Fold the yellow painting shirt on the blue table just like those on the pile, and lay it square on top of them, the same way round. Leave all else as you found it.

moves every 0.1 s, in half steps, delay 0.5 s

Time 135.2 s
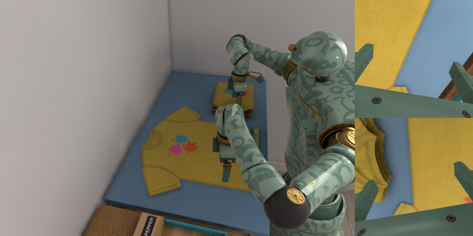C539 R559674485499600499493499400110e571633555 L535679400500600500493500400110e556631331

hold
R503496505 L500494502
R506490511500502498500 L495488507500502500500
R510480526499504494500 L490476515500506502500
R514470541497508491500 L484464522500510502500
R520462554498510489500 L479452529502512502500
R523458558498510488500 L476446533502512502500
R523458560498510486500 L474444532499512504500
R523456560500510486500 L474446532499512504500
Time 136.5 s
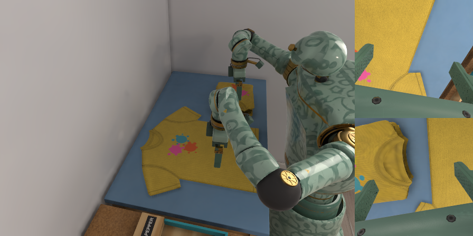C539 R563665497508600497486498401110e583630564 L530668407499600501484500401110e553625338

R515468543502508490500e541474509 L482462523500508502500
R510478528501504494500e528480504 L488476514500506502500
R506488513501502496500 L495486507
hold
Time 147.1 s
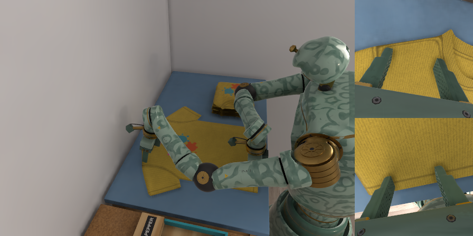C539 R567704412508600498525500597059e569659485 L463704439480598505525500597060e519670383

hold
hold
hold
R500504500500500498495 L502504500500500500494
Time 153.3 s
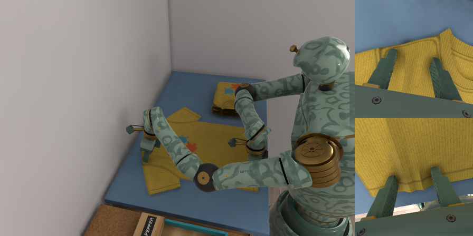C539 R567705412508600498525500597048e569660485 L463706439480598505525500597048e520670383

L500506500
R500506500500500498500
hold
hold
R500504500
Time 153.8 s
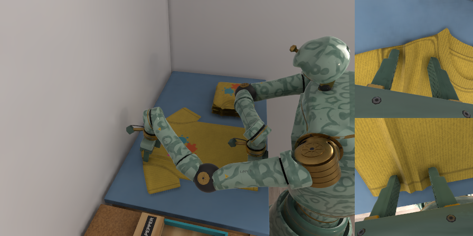C539 R567705412507600498525500597042e569660485 L463706439480598505526500597042e520670383

hold
hold
hold
R500506500
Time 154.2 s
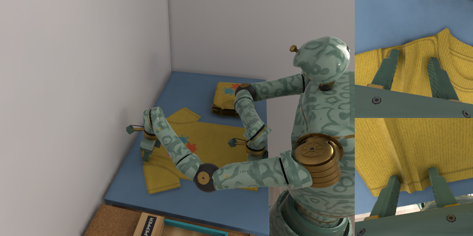C539 R567705412508600498525500597042e569660485 L463706439480598505525500597042e520670383

hold
hold
R500504500
hold
hold
hold
R500506500
hold
hold
R500504500
hold
hold
R500506500
hold
hold
R500504500
hold
hold
hold
R500506500
hold
hold
R500504500
hold
hold
R500506500
hold
hold
R500504500
hold
hold
R500506500
hold
hold
R500504500
hold
R500506500500500500494 L500508500500500500494
L500506498
hold
R502504500 L500506500500500500497
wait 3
R500506500
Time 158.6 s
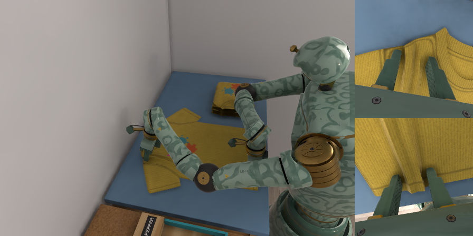C539 R567705412508600498525500597036e569660485 L463706439479598505526500597037e520670383

hold
L500506498500500500503
hold
R502504500
L500508500500500498497
hold
L500506500
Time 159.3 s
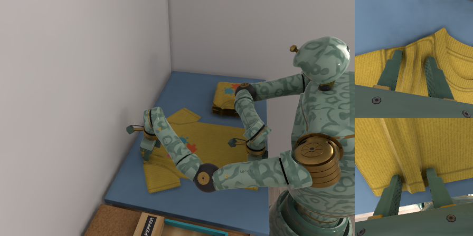C539 R567705412508600498525500597036e569660485 L463706439479598505526501597034e520670383

R500506502
hold
hold
hold
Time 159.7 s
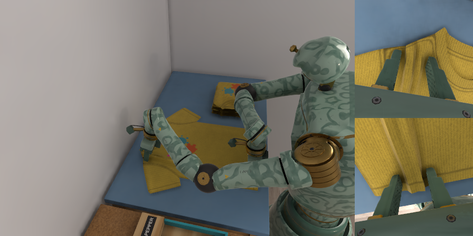C539 R567705412508600498525500597036e569660485 L463706439479598505526500597037e520670383

R502504500 L500506500500500500503
hold
L502506498500500500497
R500506500
hold
L500508500
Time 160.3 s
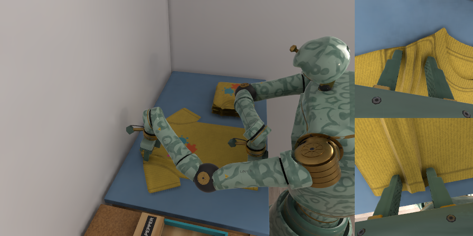C539 R567705412508600498525500597036e569660485 L463706439480598505526500597034e520670383

R502504500
L500506500
L500506500500500500503
R500506502
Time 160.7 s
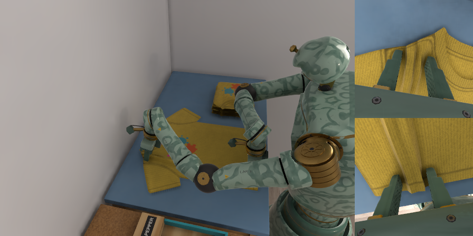C539 R567705412508600498525500597036e569660485 L463706439479598505526500597034e520671383

hold
R500504500 L500506498500500498497
hold
hold
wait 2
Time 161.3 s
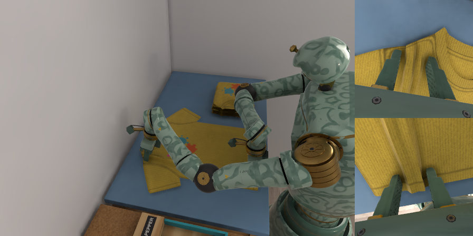C539 R567705412508600498525500597036e569660485 L463706439479598505526500597037e520671383

R502506500 L500508500
L500508500500500500503
hold
L500506498
L500506498500500500497
R500504502
hold
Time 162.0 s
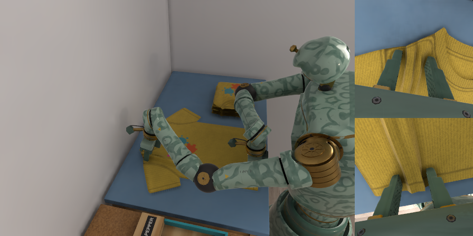C539 R567705412508600498525500597036e569660485 L463706439480598505526500597034e520670383

hold
R500506500
hold
hold
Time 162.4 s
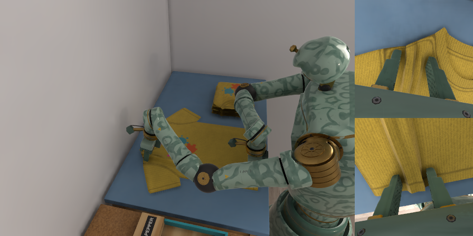C539 R567705412508600498525500597036e569660485 L463706439479598505526500597035e520671383

L500508500500500500503
hold
R500504500 L500506498500500498497
hold
R502506500500500500494 L500506500500500500495
hold
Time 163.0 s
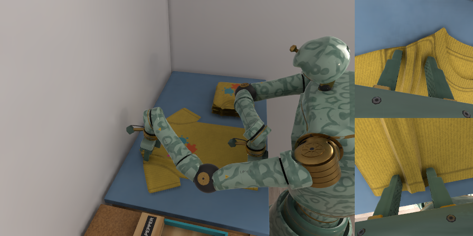C539 R567705412508600498525500597036e569660485 L463706439479598505526500597035e520671383

hold
hold
R500504502
L500508500
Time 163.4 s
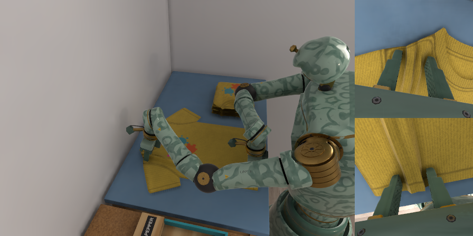C539 R567705412508600498525500597035e569660485 L463706439480598505526500597030e520671383

R500506500
L500506500
hold
hold
hold
hold
R500504500
hold
L500508500
hold
R500506500 L500506500
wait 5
L500508500
R500504500
L500506500
hold
R500506500
hold
hold
hold
R500504500 L500508500
hold
hold
R500506502 L500506500
hold
hold
hold
R500504500
hold
R500506500 L500508500
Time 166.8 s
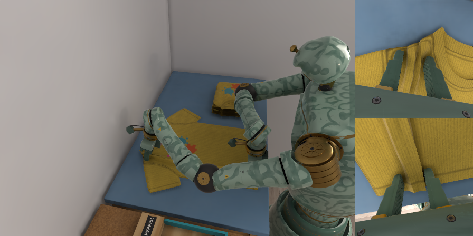C539 R567705412507600498526500597030e569660485 L463706439479598505526500597030e520671383

hold
L500506500
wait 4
L500508500
R500504500
L500506500
hold
R500506500500500498494 L500506500500500500494
hold
R502506502500500500497
L500508500
R502504500
hold
R500506500 L500506500
hold
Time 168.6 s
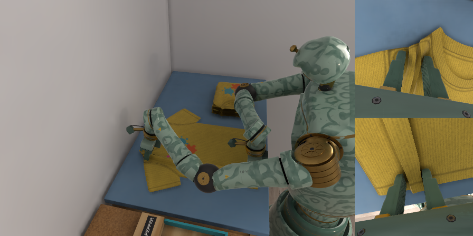C539 R567705412508600498526500597022e569660485 L463706439479598505526500597025e520671383

R502504502500500498503
hold
R500506500
R500506500500500500497
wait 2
R502504500
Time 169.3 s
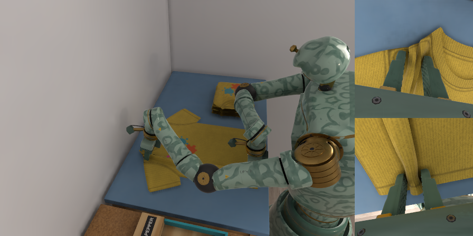C539 R567705412508600498526500597021e569660485 L463706439479598505526500597025e520671383

hold
hold
R500506500500500498503
hold
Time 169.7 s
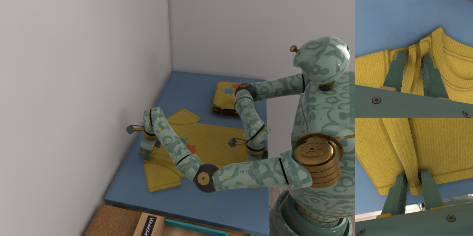C539 R567705412508600498526500597022e569660485 L463706439479598505526500597025e520671383

hold
R502504500500498500497
L500508500
R500506502500500500500
L500506500
hold
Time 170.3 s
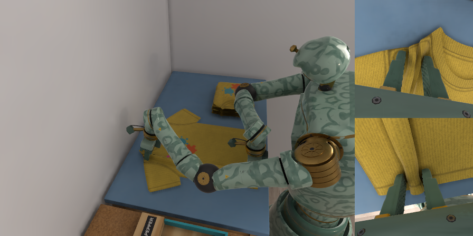C539 R567705412508600498526500597024e569660485 L463706439479598505526500597025e520671383

hold
R502504500500500498503
hold
R500506500
R500506500500500500497
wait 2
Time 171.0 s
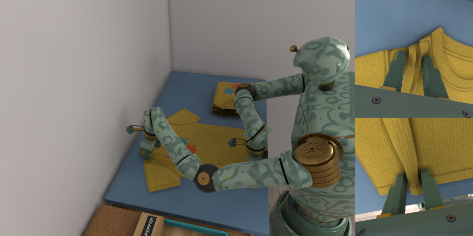C539 R567705412508600497525501597022e569660485 L463706439479598505526500597025e520671383

hold
L500508500
R502504502
R500504502500500500503 L500506500
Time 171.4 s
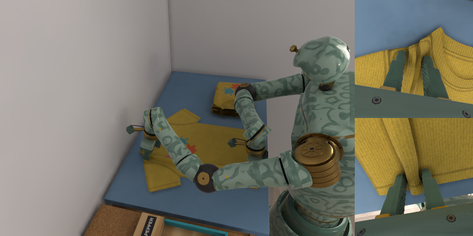C539 R567705412508600497525500597022e569660485 L463706439479598505526500597025e520671383

R500506500
hold
R502504500500500498497
hold
R500500500500500500500 L500500500
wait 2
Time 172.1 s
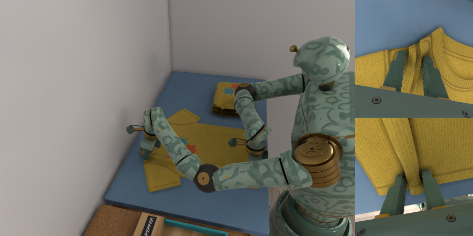C539 R567705412507600497525501597025e569660485 L463706439479598505526500597025e520671383

hold
hold
R500500500500500500503
hold
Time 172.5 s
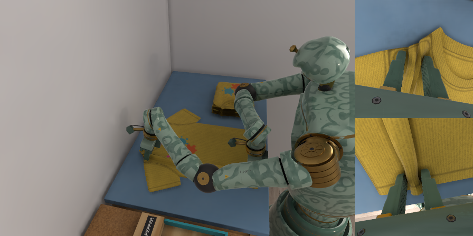C539 R567705412508600497526500597022e569659485 L463706439479598505526500597024e520670383

hold
R500502500500500500497
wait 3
R502500500500500500490 L500502500500500500490
R502502500 L500504500500500500490
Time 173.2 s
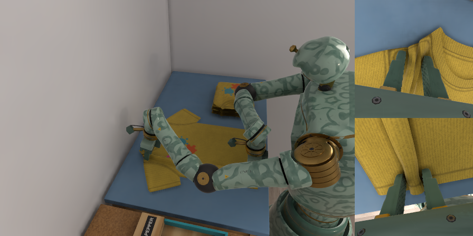C539 R566705412508600498526500597024e569659485 L463706439479598505526500597024e520670383

R500504500500500500497 L500504500500500500490
hold
R500504498500500500503
L500504500500500500497
